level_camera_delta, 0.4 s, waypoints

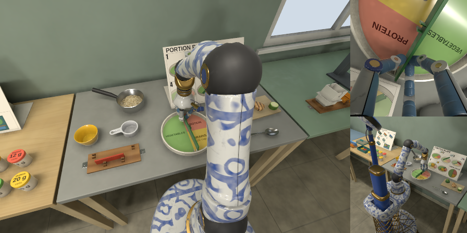R 39 584 499, 2 100 -2, -97 1 -24, 5, tips 0 -13 146, 7 5 146, -7 6 147. Base. Head -15 49. Camera 632, 0 76 65, 100 0 0

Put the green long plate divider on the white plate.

R478451485501521501526t500487500i512506500m486506499 B500500500 E497499
